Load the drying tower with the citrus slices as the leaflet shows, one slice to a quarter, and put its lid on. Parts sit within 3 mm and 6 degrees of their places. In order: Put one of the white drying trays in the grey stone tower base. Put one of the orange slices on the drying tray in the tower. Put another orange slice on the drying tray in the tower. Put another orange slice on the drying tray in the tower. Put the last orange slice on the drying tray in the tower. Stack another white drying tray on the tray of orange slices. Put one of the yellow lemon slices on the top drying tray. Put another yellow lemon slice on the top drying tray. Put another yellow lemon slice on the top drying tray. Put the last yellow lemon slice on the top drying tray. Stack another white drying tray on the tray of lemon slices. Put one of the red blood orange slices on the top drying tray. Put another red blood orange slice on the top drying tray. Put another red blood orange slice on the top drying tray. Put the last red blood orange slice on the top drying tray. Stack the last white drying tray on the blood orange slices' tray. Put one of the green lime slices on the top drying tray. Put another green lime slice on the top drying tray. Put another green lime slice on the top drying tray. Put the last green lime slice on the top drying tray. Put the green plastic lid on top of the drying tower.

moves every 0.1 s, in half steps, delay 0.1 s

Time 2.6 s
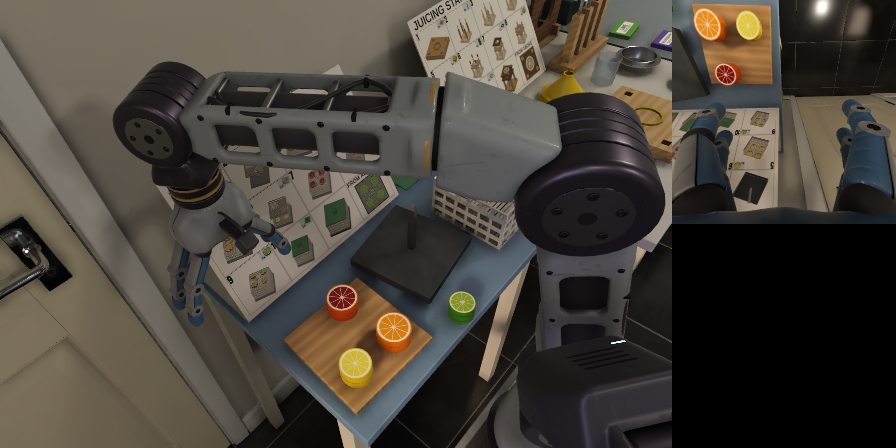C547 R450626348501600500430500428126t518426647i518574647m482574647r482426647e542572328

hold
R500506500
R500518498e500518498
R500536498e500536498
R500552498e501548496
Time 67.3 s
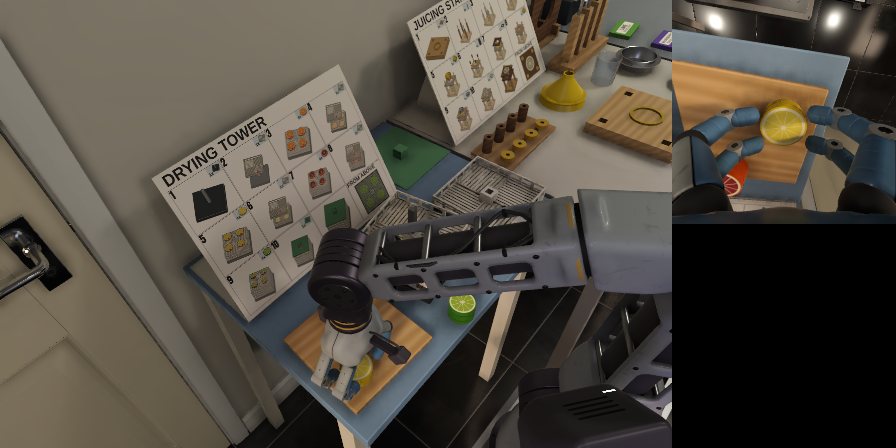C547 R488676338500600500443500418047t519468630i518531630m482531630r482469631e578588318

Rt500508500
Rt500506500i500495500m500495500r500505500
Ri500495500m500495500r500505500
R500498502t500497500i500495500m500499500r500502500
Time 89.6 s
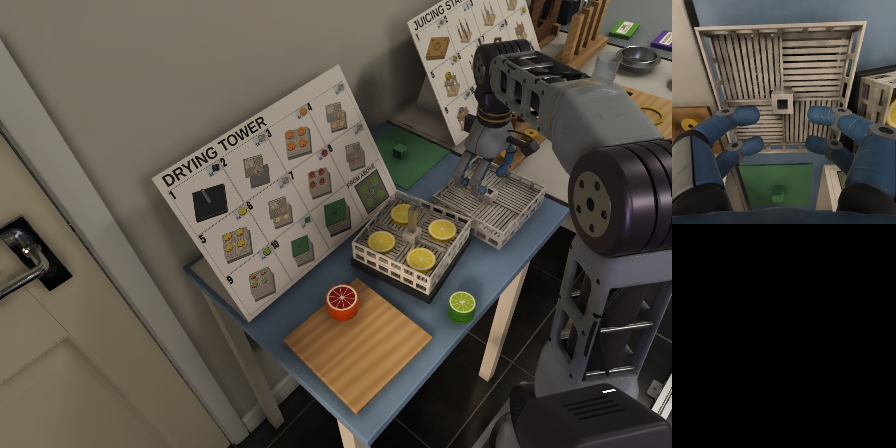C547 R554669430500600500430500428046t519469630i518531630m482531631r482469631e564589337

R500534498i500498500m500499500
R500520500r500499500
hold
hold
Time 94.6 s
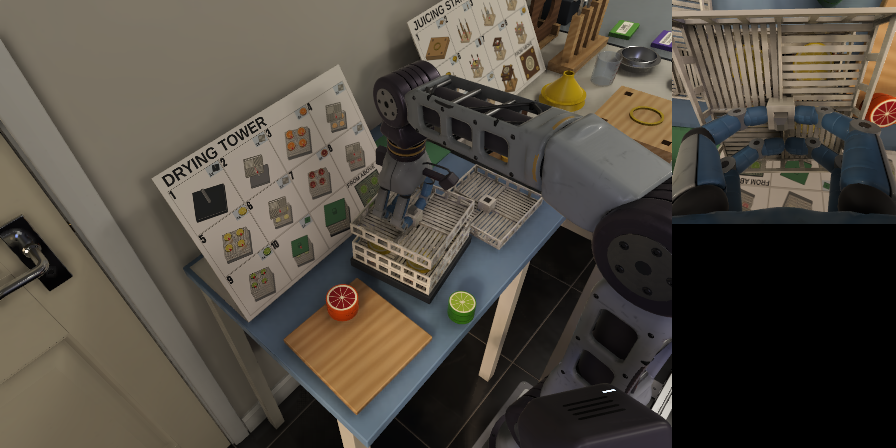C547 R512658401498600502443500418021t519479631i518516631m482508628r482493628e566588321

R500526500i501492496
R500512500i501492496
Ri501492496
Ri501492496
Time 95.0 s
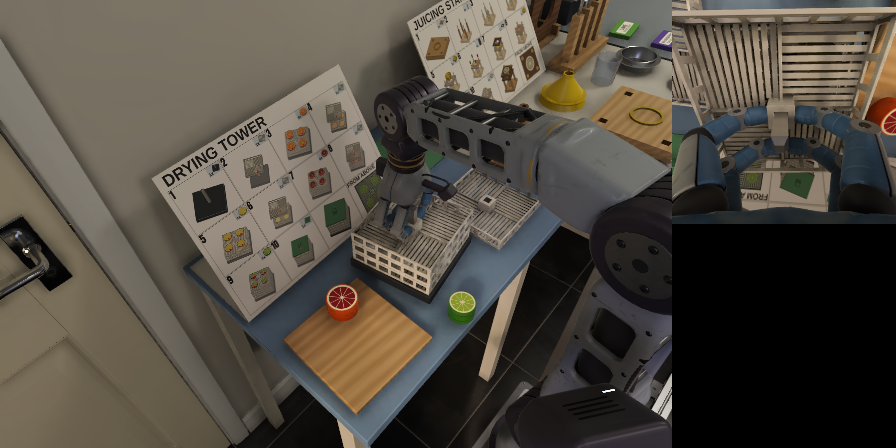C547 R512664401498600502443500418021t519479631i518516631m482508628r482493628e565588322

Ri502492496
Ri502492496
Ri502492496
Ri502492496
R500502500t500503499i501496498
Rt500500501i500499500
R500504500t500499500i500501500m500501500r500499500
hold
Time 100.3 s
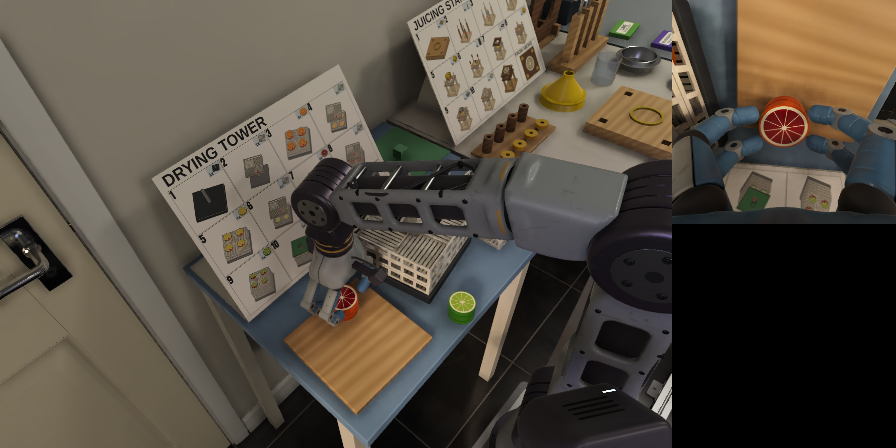C547 R483675368500600500443500418049t519468632i518532632m482533632r482467632e563588323

Ri500496500m500496500r500504500
Rt500504500i500495500m500495500r500505500
R500496500i500498499m500498499r500502499
R500484500t499506498i500495497m500494497r500506497
R502468500r500505497
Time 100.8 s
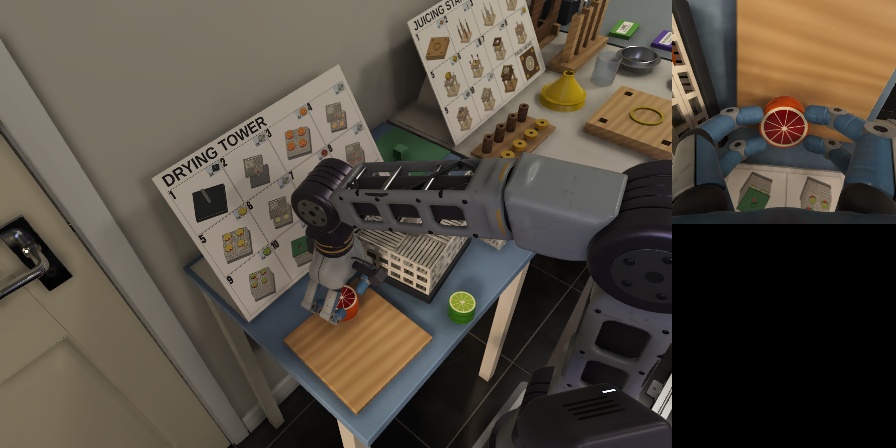C547 R483675368500600500443500418039t519473631i518528631m482529631r482472631e563588323

R508446501t500504498i500496498m500495498r500503498
R515430507498502502500i500496499r500503499
R534422516495504503500
R552424525493506505500i500496499m500495498
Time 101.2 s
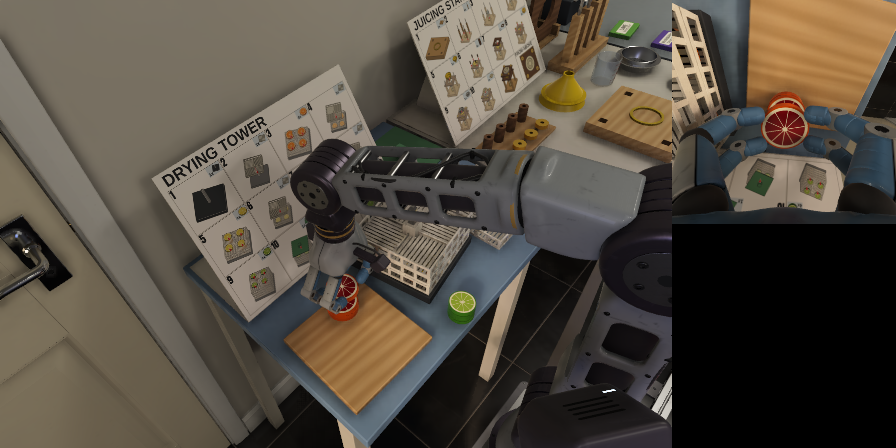C547 R484665369500600500442499418038t519474631i518528630m482529631r482473630e565588321

R572436531491506505500m500494498r500504499
R583450537489508506500t500504499i500495499
R590462540489508506500m500493498r500505499
R590468542489508506500
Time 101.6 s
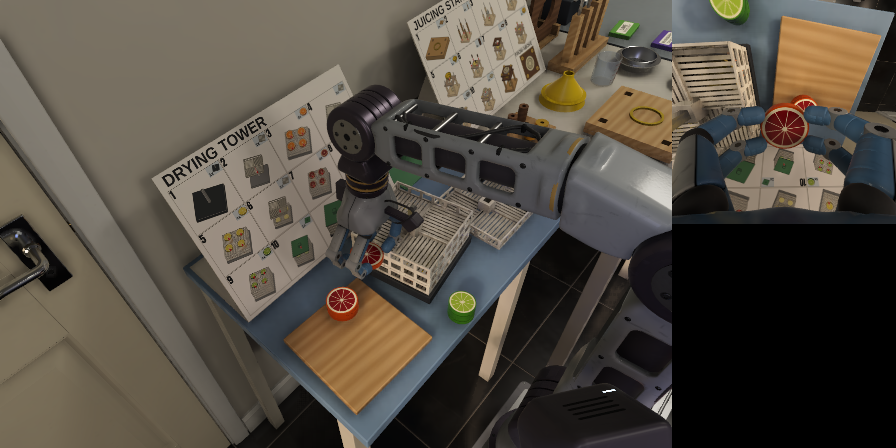C547 R497652375495600493439492421038t519474631i518528630m482529630r482473630e571588316

R586494541489508504500i500495498
R581520538489508504500r500505498
R556546526493506503500
R530560513
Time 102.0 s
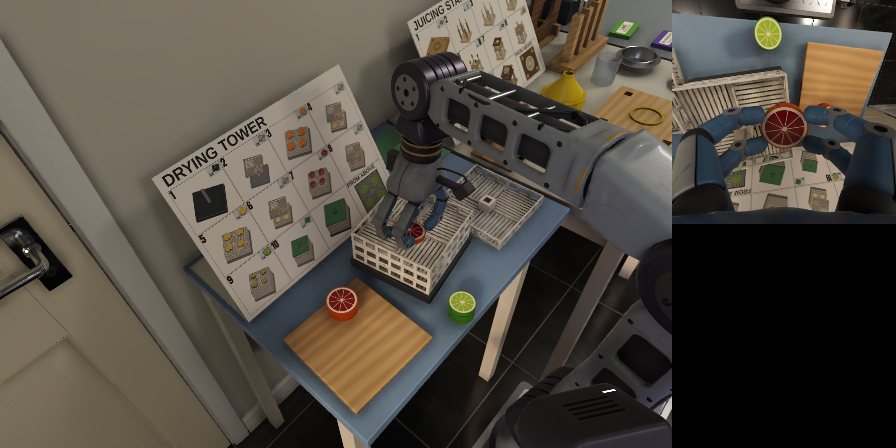C547 R515650383490598486435483426037t519474631i518527630m482528630r482473631e572588311

R510554504
R504540503
R500520500500500500500
hold
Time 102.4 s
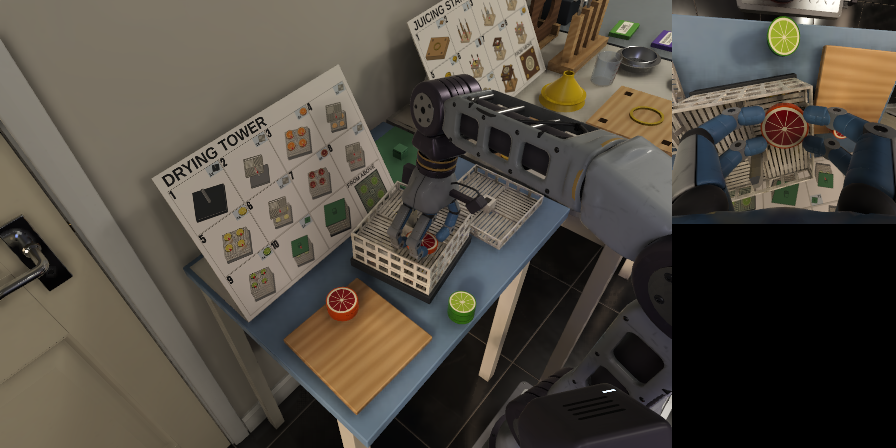C547 R519660385489598485434481427037t519474631i518527630m482528630r482473631e571588311

hold
hold
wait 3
R502504500t500502499i500497499m500497499r500503499
R502510502t500500501i500499500m500499500r500501500
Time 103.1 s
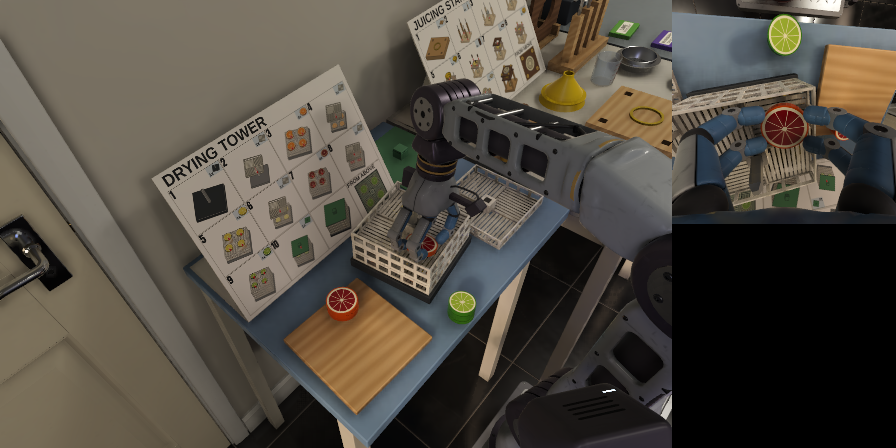C547 R519661385489598484434481427037t519474631i518527630m482528630r482473631e571588311

R502510502t500499500i500501500m500501500r500499500
R500508500
R500504500t500498500i500502500m500502500r500498500
Rt500496500i500503500m500503500r500497500
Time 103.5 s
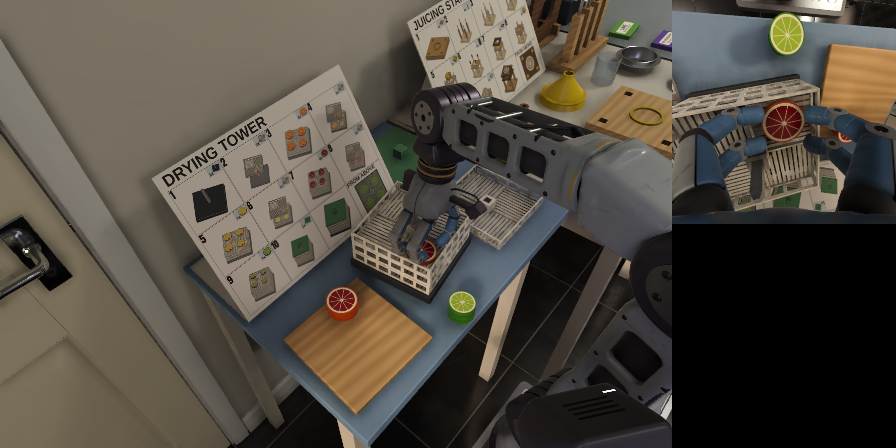C547 R519662385489598484434481427039t519473631i518528630m482529631r482472631e571588312

Rt500494502i500505502m500505503r500495502
Rm500503502
hold
R500492500
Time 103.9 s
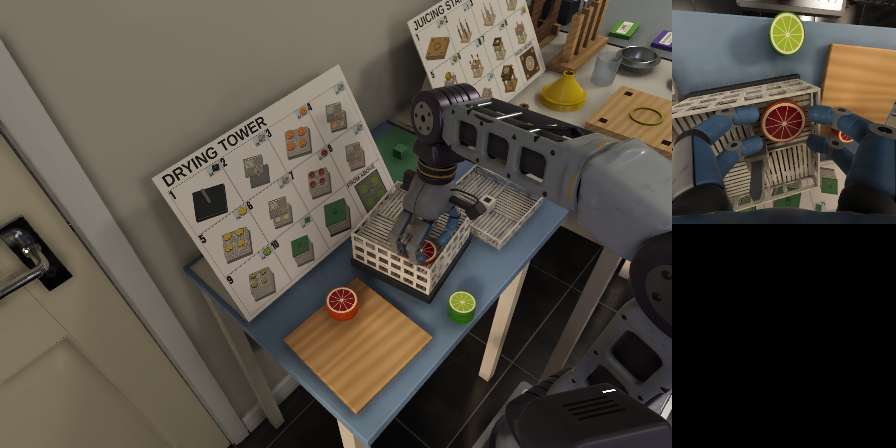C547 R519663385489598484434481427048t519468633i518532632m482533633r482468632e571588312

R500478500
R500456500
R496436497
R479430490502498498500
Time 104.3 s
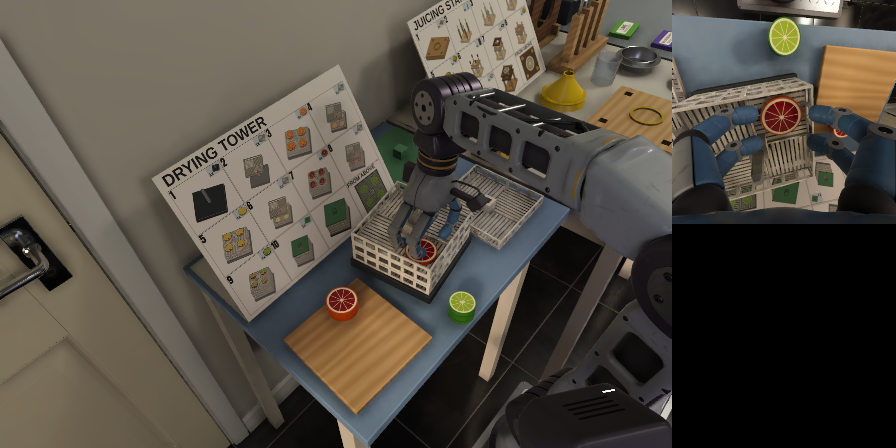C547 R519658385489598484434481427050t519467633i518533632m482533633r482467633e571588311

R453440478505496495500
R430466468507494493500
R417500461509492493500
R411528460511492494500
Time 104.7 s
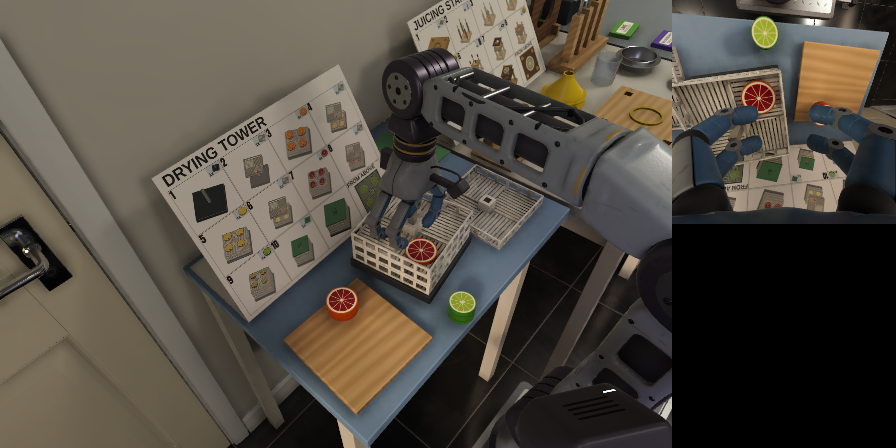C547 R509647380493599489436487425050t519467633i518533632m482533633r482467633e572588312

R410540460511492494500
R413546461509492493500
R419552464509492495500
R432558470509492497500
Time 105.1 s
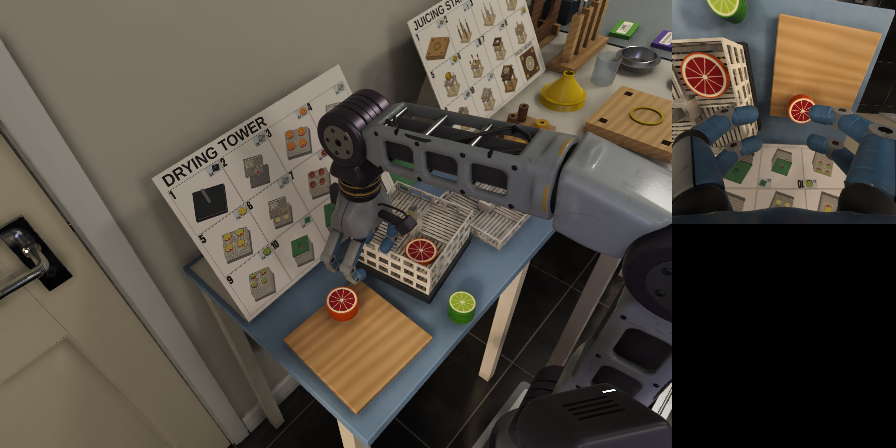C547 R491655372499600496440496420050t519467633i518533632m482533633r482467633e570588318

R455564480
R477560490502498498500
R490546496
R496528497
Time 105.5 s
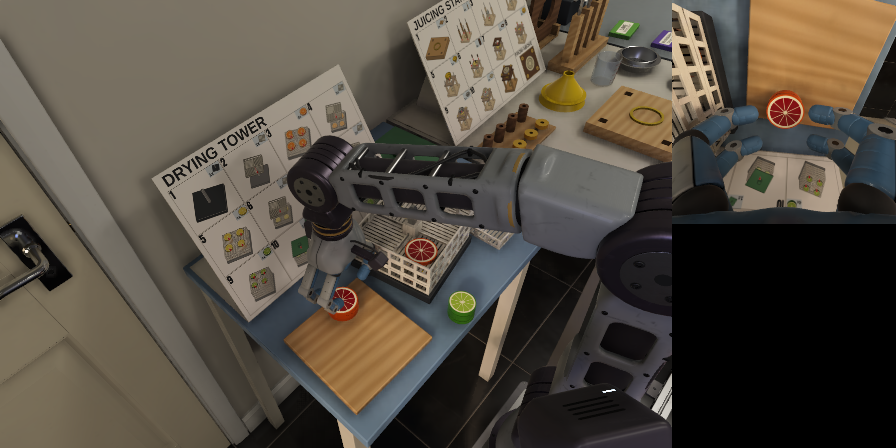C547 R483667368501600500442500418050t519467633i518533632m482533633r482467633e564588322

R500512500500500502500
hold
hold
hold
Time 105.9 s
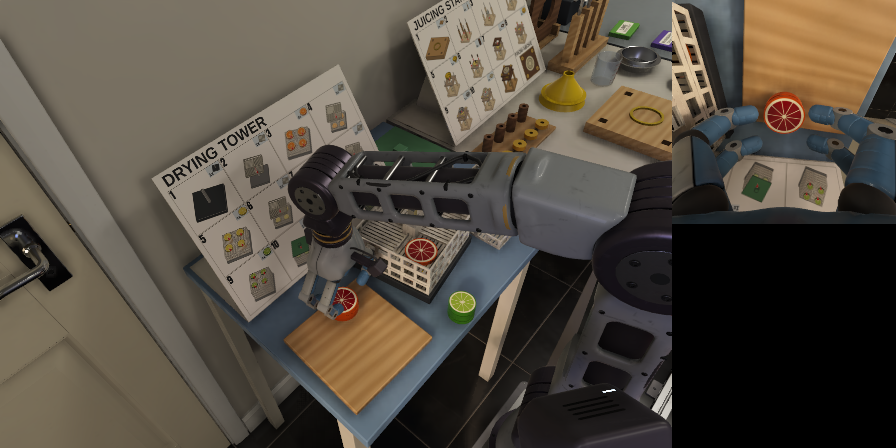C547 R483669368500600500442500418050t519467633i518533632m482533633r482467633e564588322

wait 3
R500518500
R498534500
R498540500
R498530500
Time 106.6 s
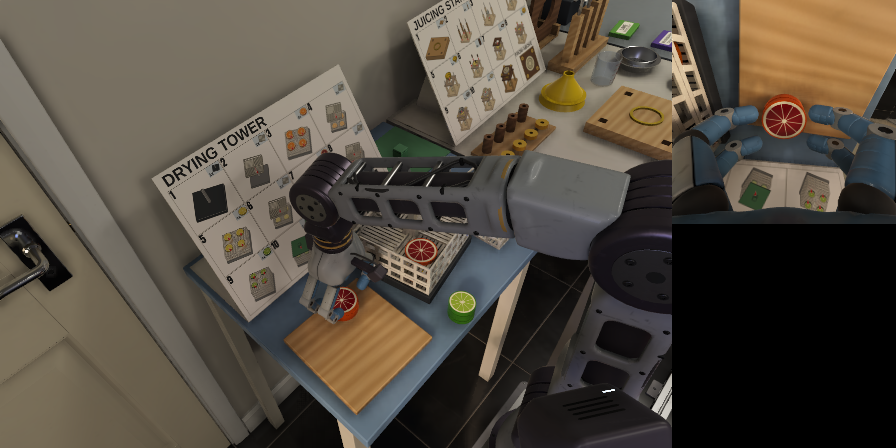C547 R483673368500600500442500418050t519467633i518533632m482533633r482467633e563588323

R500516500
R500506500
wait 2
Rt499504497i500497498m500497498r500503498
R500502500t499505497i500495498m500495498r500505498
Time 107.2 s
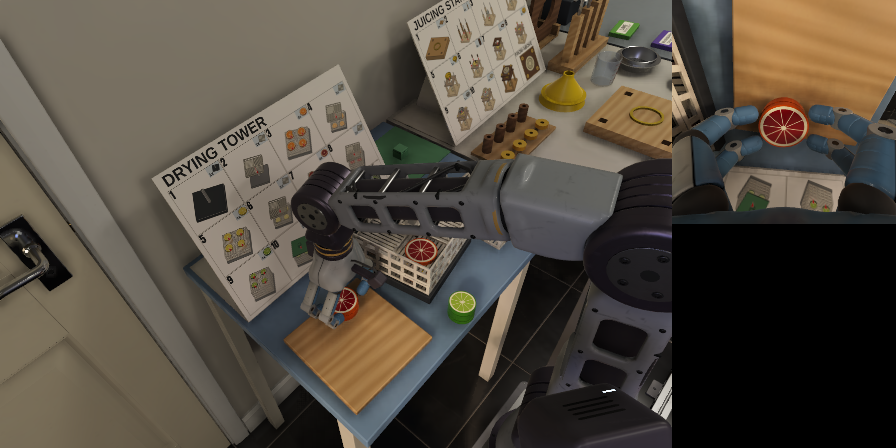C547 R483676368500600500442500418050t519467633i518533632m482533633r482467633e562588323

Rt500504498
Ri500496500m500496500r500504500
Rt500504500i500495500m500495500r500505500
R500498500i500499499m500498499r500502499
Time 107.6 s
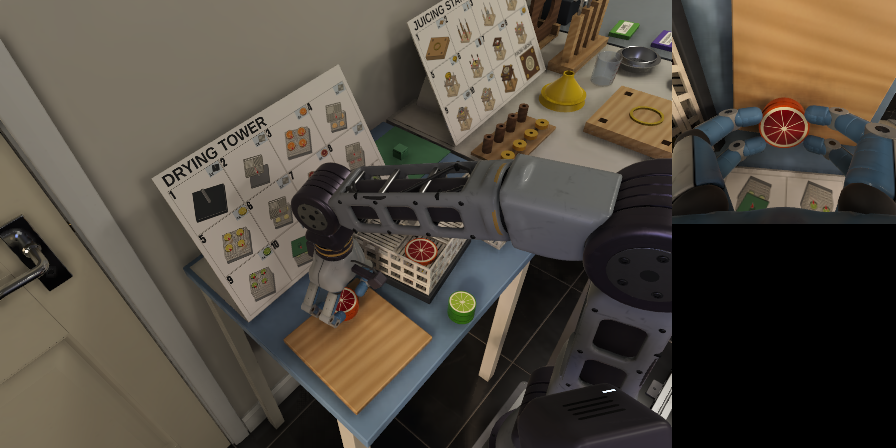C547 R483677368500600500442500418041t518471631i518528631m482529631r482471631e562588323

R500484500t500506499i500495498m500495498r500505498
R500468500i500496498r500504498
R502446502t500504498
R507430507
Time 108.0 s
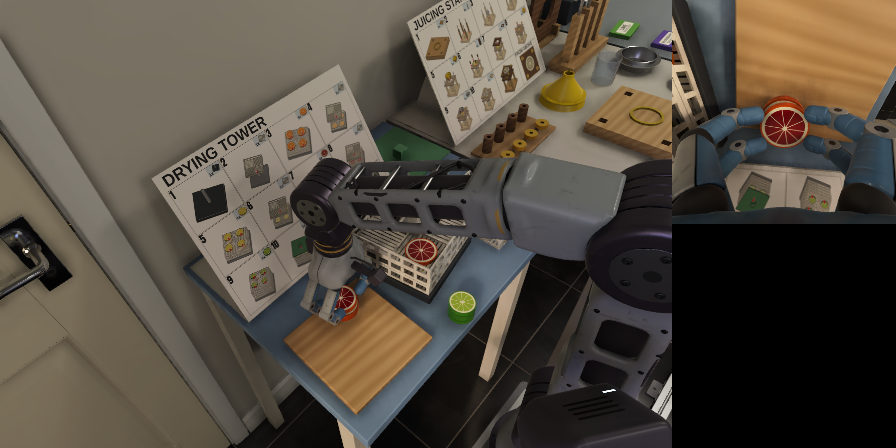C547 R483674368500600500442500418039t519473631i518528631m482529631r482473631e563588323

R518420523497496504500
R529424542493494505500
R544446564490492508500
R553468578488490508500i500495499m500494498
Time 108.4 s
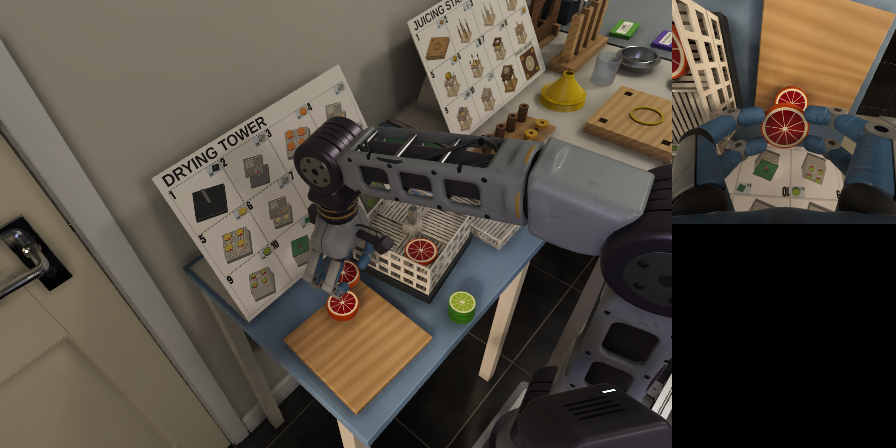C547 R486659373498600498444497417038t518474631i518528630m482529631r482473630e565588321

R560486586488490510500i500496499m500495498
R558496585488490510500i500495499m500494498
R551512572490492508500i500495498m500494497r500504498
R537522555493492505500m500494498r500504499
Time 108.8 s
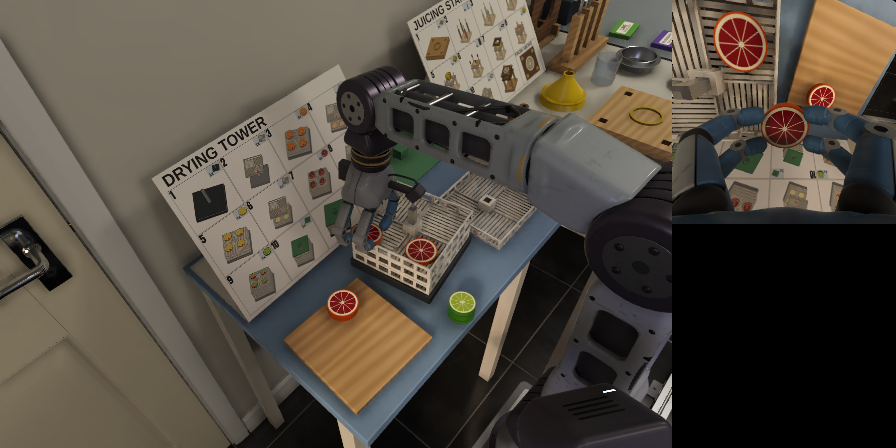C547 R497655389491599488450485414038t518473631i518528631m482529631r482473630e564588324

R521530530t500504498
R508528514t500503499i500497499m500495498r500503499
R502518502500500500500
hold
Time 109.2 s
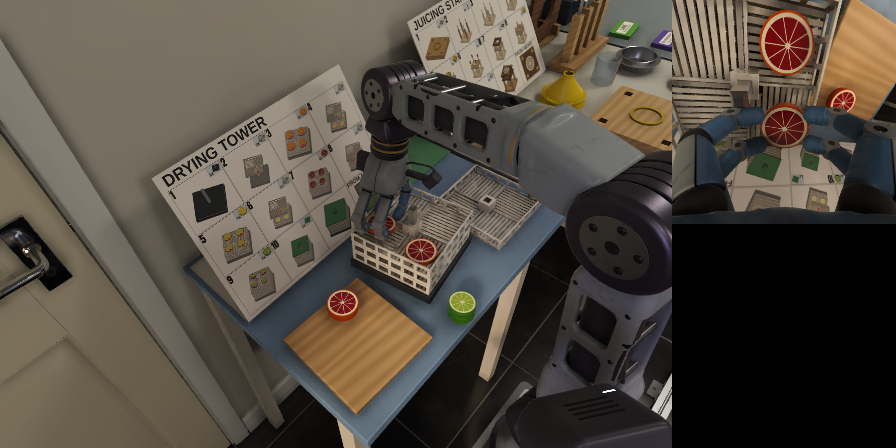C547 R502659396489598485454481413038t518473631i518527630m482528631r482473630e561588328

hold
hold
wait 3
R500506500t500502499i500498499m500498499r500502499
R500510500t500500499i500499500m500499500r500501500
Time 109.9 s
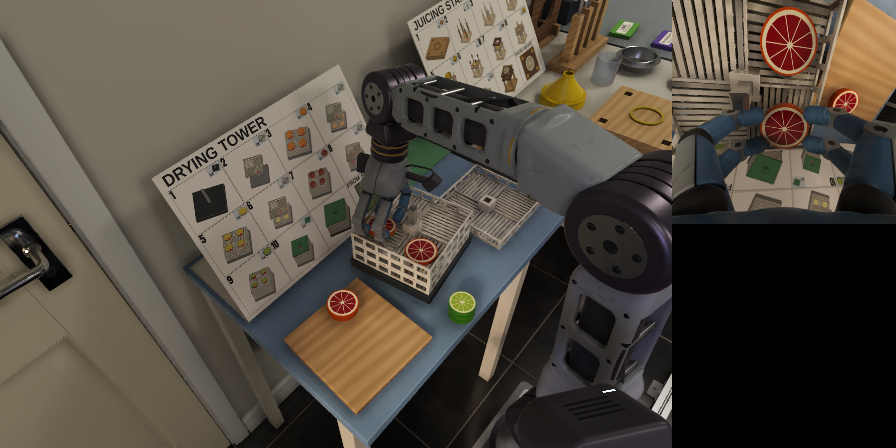C547 R502660396489598484454481413038t518473631i518527630m482528631r482473630e561588328

R502512502t500499500i500501500m500501500r500499500
R502508502
R500506500t500498500i500502500m500502500r500498500
Rt500496500i500503500m500503500r500497500
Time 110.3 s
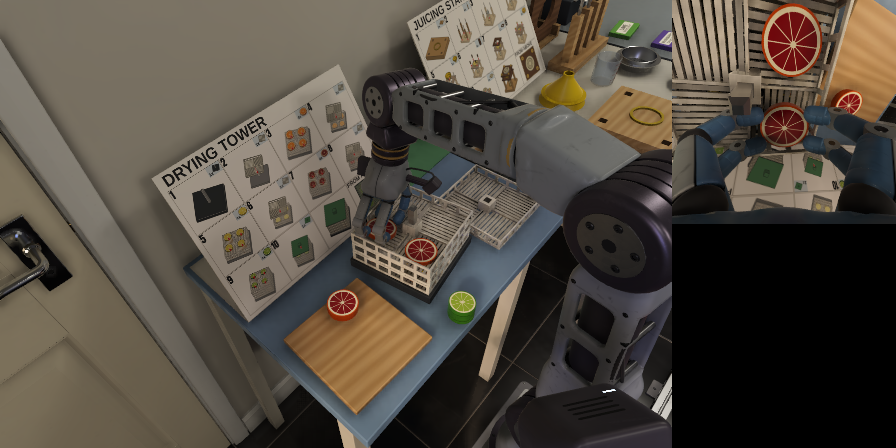C547 R502662397489598484454481413039t518473631i518528630m482529631r482472631e561588328

Rt500495502i500505502m500505502r500495502
Rt500496502m500503502
hold
R500490500
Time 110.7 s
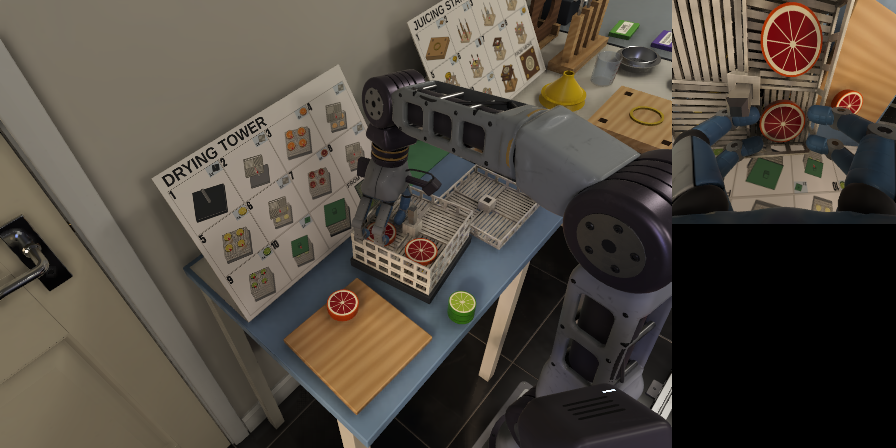C547 R502663396489598484454481413048t518468632i518532632m482533632r482468632e561588328

R500472498
R491458484502502498500
R474454463507506495500
R454466435510508492500
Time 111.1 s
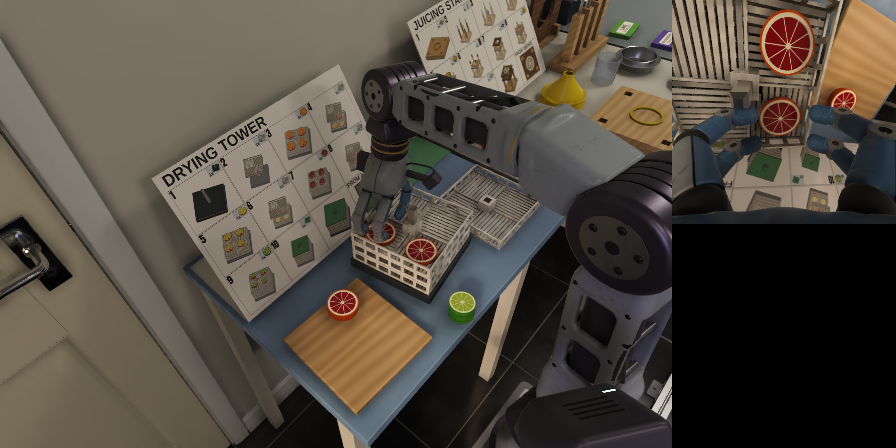C547 R501658396489598485454482413050t518467633i518533632m482533633r482467632e562588327

R441488417512510490500
R435514408512512490500
R437530408512512490500
R446550424510510492500
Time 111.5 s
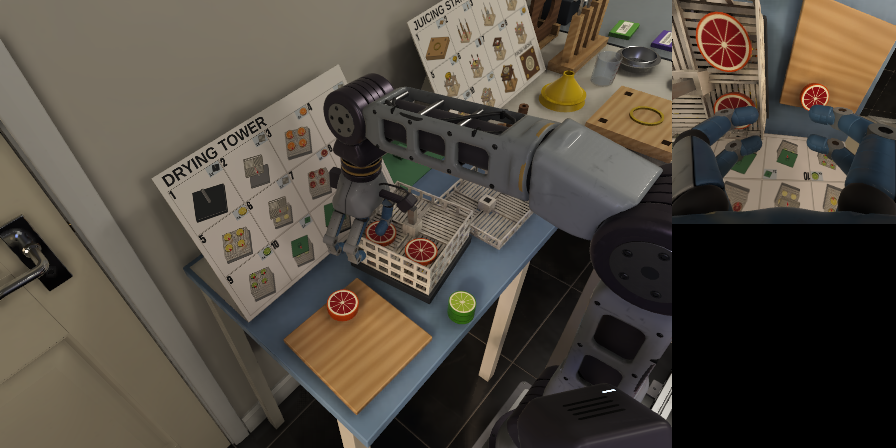C547 R491655381495600494447492416050t518467633i518533632m482533633r482467632e565588322

R463566447507506493500
R479568470
R490556488
R496534497
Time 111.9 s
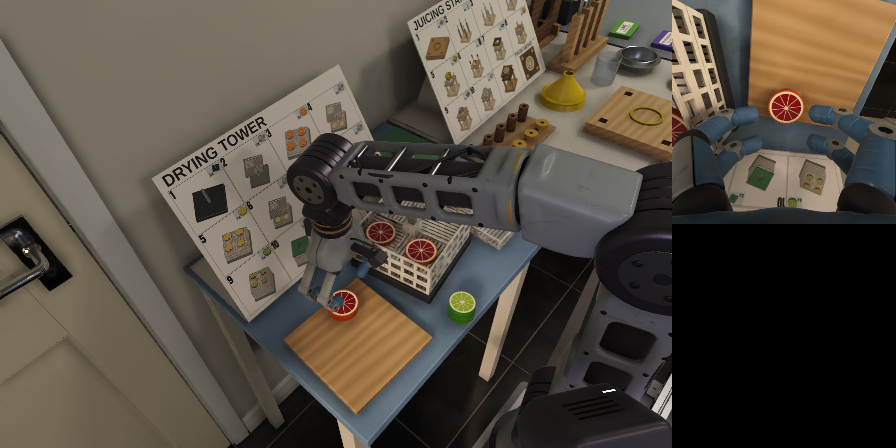C547 R483665369501600500443500418050t518467633i518533632m482533633r482467632e564588322

R500516500
hold
R502500500502500500500
hold
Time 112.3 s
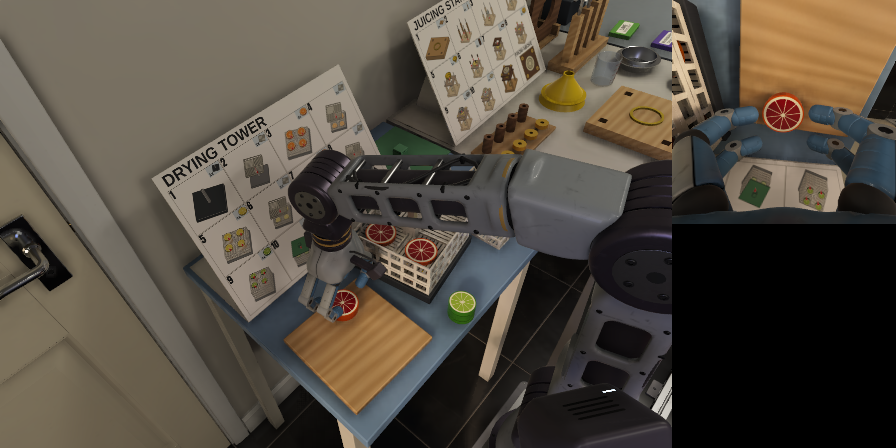C547 R483671368500600500443500418050t518467633i518533632m482533633r482467632e563588323

hold
hold
hold
R500518500
R502534498
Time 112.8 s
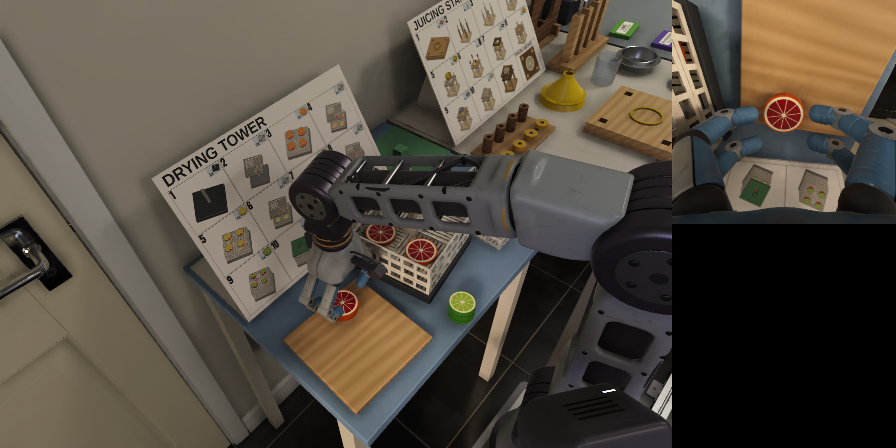C547 R483671368500600500443500418050t518467633i518533632m482533633r482467632e563588322

R502540498498502500500
R502528500
R500516502
R500506500
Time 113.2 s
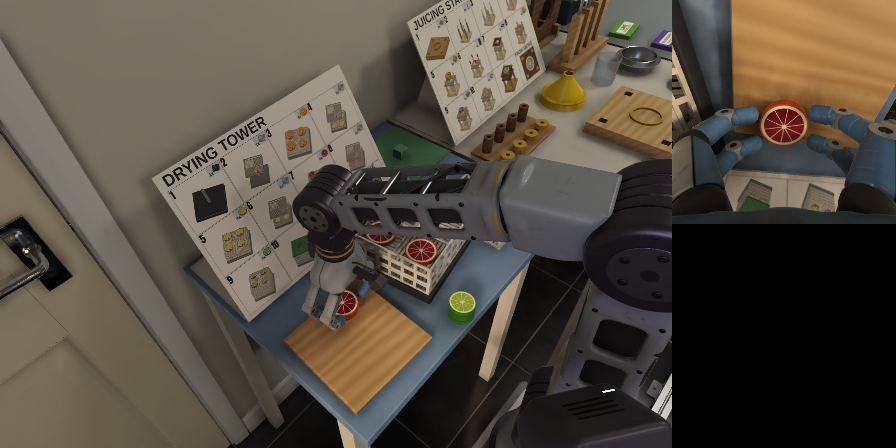C547 R483678368500600500442500419050t518467633i518533632m482533633r482467632e562588323

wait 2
Rt500502498i500499498m500499498r500502498
R500502500t500505498i500495498m500495498r500505498
hold
Ri500496500r500504500
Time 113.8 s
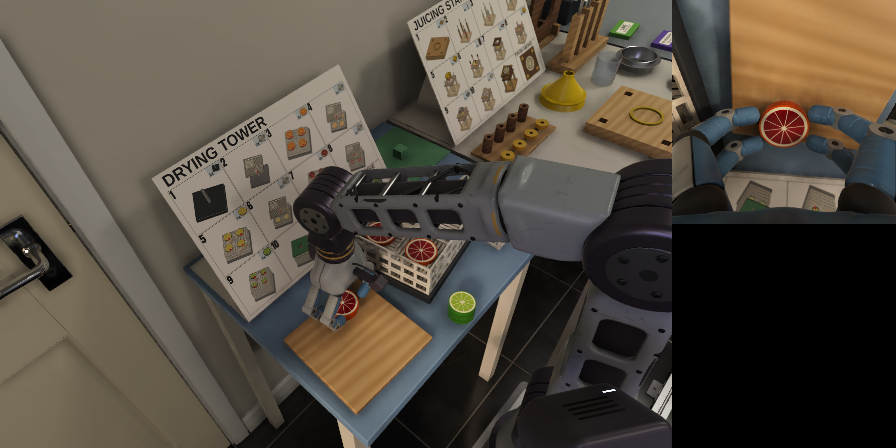C547 R483678368500600500442500419046t518469631i518531631m482532631r482469631e562588323

Rt500503500i500495500m500495500r500505500
R500498500i500499500m500499500r500501500
R500482500t500505499i500497499m500495498r500504498
R502462502t500505498i500495497m500494497r500505497
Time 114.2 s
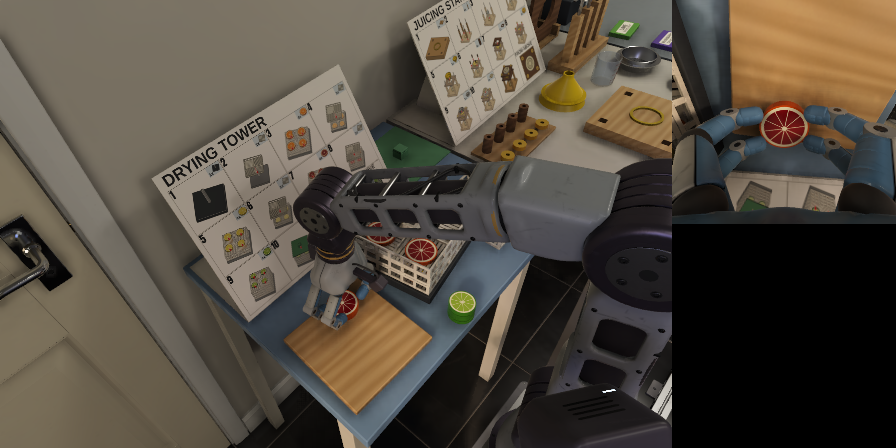C547 R483679368500600500442500419040t518472631i518528631m482529631r482472631e562588323

R507436507502500500500i500496498r500504498
R513420518m500495498
R526414537505502497500
R539422557505506495500i500496499m500495498
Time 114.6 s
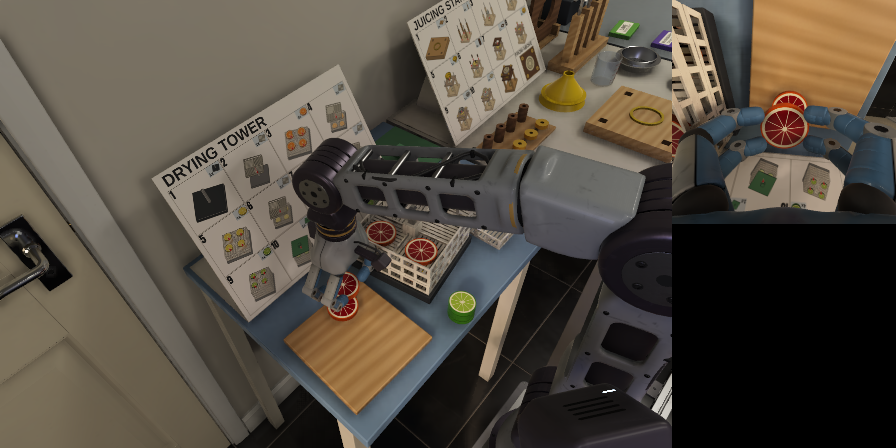C547 R485665371500600501442500419038t518473631i518528630m482529631r482472630e565588322

R552434574507506493500i500495498m500494498r500504499
R559446583509506493500t500504499r500505499
R560456588511506494500i500494498m500493498
R560458588511508494500
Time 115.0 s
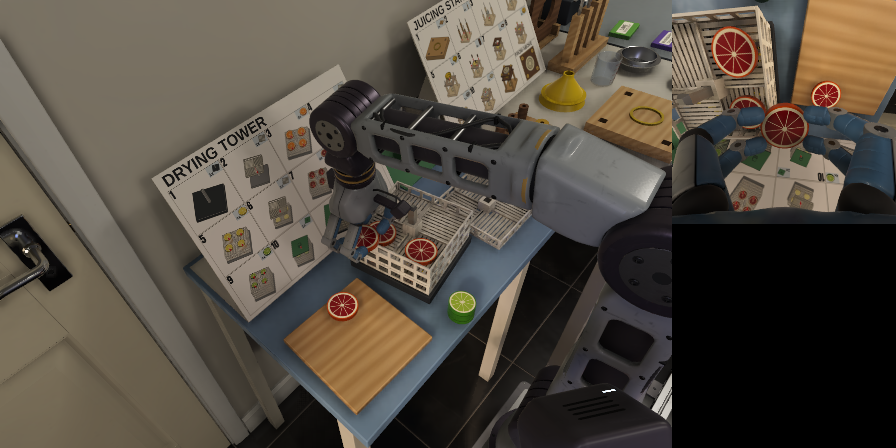C547 R495652386504600506439507421038t519474631i518527630m482528631r482473630e566588321

R560458588511508494500t500504498r500505498
R560464588510508492500
R558494585510506492500
R550528576509506493500
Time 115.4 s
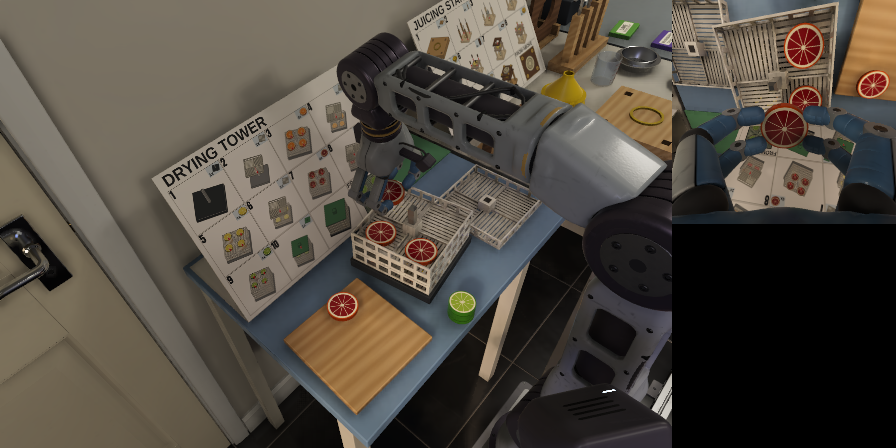C547 R507644404508599511435514425037t519474631i518527630m482528631r482473631e564588323

R534560551
R514574525505502497500
R505566507
R500546500
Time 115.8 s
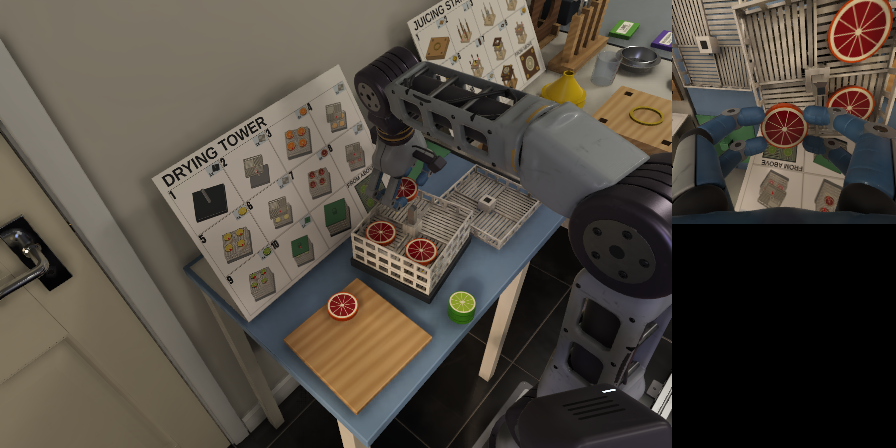C547 R513656413511598515434519427037t519474631i518527630m482528631r482473630e562588326

R500524498
hold
hold
hold
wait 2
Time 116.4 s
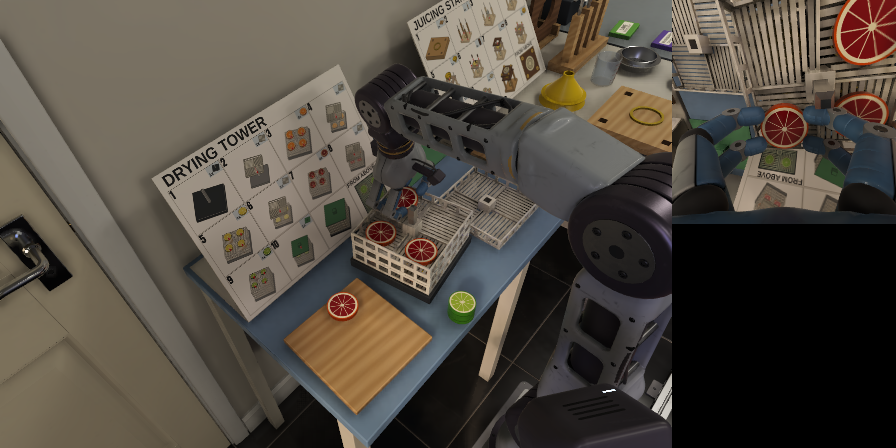C547 R513660413511598515434519427037t519474631i518527630m482528631r482473630e562588327

hold
R500506502t500502499i500498499m500497499r500503499
R502510502500500502500t500501500i500499500m500499500r500501500
R502512500t500499500i500501500m500501500r500499500
R502508498
Rt500498500i500502500m500502500r500498500
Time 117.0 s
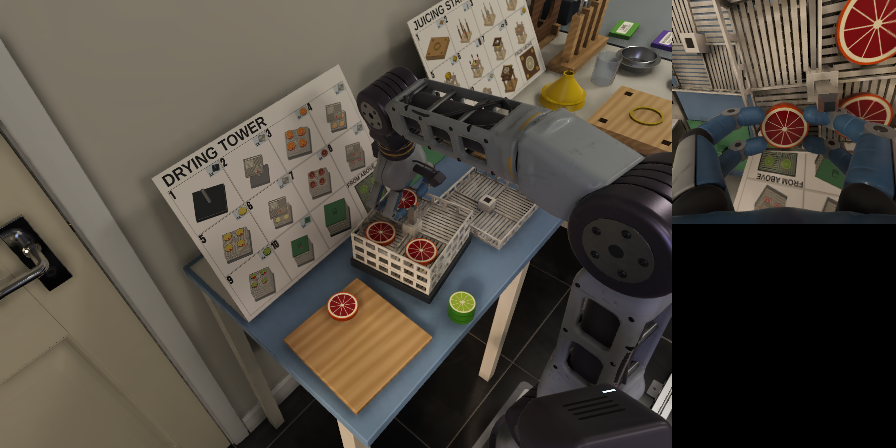C547 R514662413510598515434518427037t519474631i518527630m482528631r482472631e562588327

Rt500497500i500503500m500503500r500497500
Rt500494502i500505502m500505503r500495502
Rm500503502
Ri500503502m500502501
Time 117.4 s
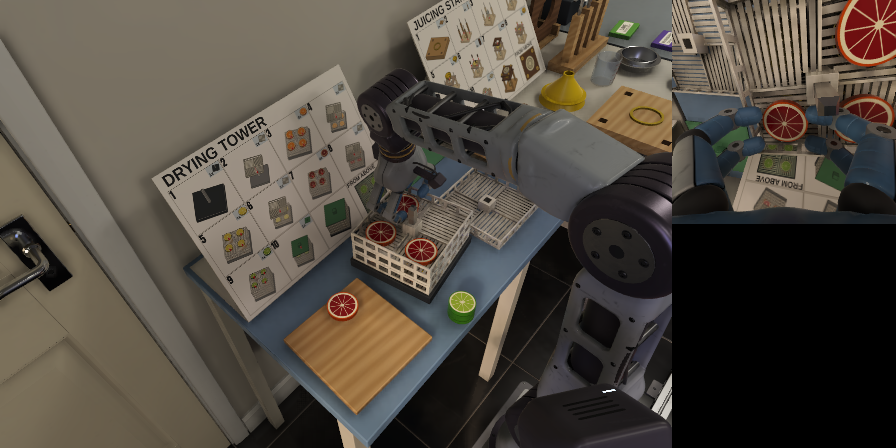C547 R514663413510598515434518427044t519470631i518530631m482532631r482469631e562588327

R500492500
R500476500
R498454498
R497432495
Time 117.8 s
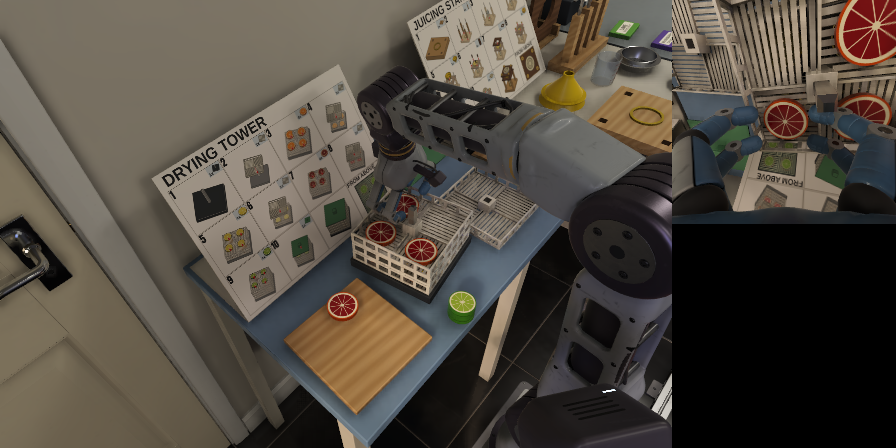C547 R514661413510598515434518427050t519467633i518533633m482533633r482467633e562588326

R485428479498498502500
R467440454495496503500
R451472431493494505500
R445506419491494505500
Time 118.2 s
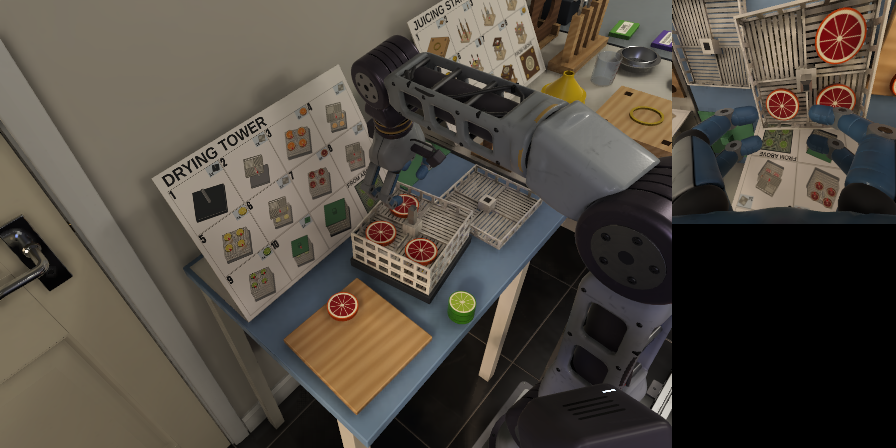C547 R511648409509599514435517426050t519467633i518533633m482533633r482467633e563588324

R443530417489494504500
R441538417489494506500
R441540417489492506500
R441538417491492507500
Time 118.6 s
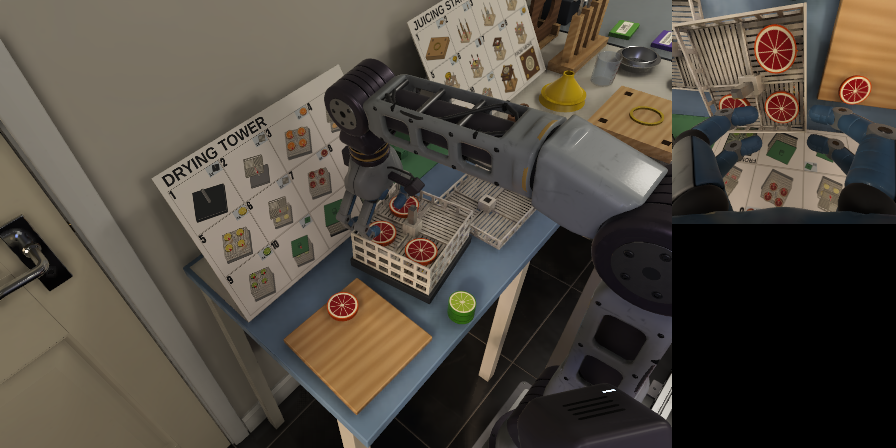C547 R499651392506599509437510423050t519467633i518533633m482533633r482467633e565588322

R443542419491494507500
R445548421491494507500
R454558435491494507500
R467564454493496505500
